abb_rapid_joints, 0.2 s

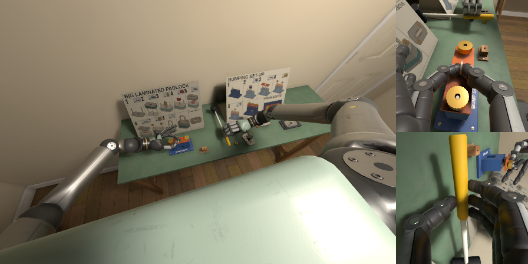R joints 58 61 -107 71 -17 58 30, 466 -299 905, 4 89 -46, 5 46 89, 12, tips 0 -15 145, 23 15 146, 0 14 147, -23 14 147. L joints 26 36 -49 87 -47 18 110, 482 -6 953, 6 -93 -35, -100 -5 -4, 0, tips 0 7 144, 23 -78 145, 0 -7 146, -23 -78 146. Torso joints 888. Base. Head -16 58. Camera 121 -21 1599, 50 -15 -85, -28 -96 0
T_ROB_R: MoveAbsJ [57.9,61.1,-107.0,71.1,-17.1,58.2,30.2], vmax, fine, tool0;
T_ROB_R: g_MoveTo 11.9;
T_ROB_R: Set_thumb [0.0,-15.3,144.5];
T_ROB_R: Set_index [23.0,15.0,146.2];
T_ROB_R: Set_middle [0.0,14.3,147.1];
T_ROB_R: Set_ring [-23.0,14.0,146.8];
T_ROB_L: MoveAbsJ [26.1,36.0,-49.5,87.3,-47.0,17.6,109.8], vmax, fine, tool0;
T_ROB_L: g_MoveTo 0.0;
T_ROB_L: Set_thumb [0.0,6.5,144.0];
T_ROB_L: Set_index [23.0,-77.6,145.0];
T_ROB_L: Set_middle [0.0,-6.6,145.5];
T_ROB_L: Set_ring [-23.0,-77.8,145.5];
Set_torso [887.8];
Set_base [0.0,0.0,0.0];
Set_head [-16.4,58.5];

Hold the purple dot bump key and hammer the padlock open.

T_ROB_R: MoveAbsJ [51.4,58.4,-101.2,62.6,-14.0,71.0,34.2], vmax, fine, tool0;
T_ROB_R: g_MoveTo 0.0;
T_ROB_R: Set_thumb [0.0,7.3,133.2];
T_ROB_R: Set_index [23.0,4.2,142.3];
T_ROB_R: Set_middle [0.0,0.5,142.0];
T_ROB_R: Set_ring [-23.0,0.6,141.7];
T_ROB_L: Set_thumb [0.0,-13.6,133.0];
T_ROB_L: Set_index [23.0,-78.6,145.0];
T_ROB_L: Set_middle [0.0,24.3,125.5];
T_ROB_L: Set_ring [-23.0,-77.7,145.6];
Set_base [-0.1,0.0,0.0];
Set_head [-16.2,58.4];
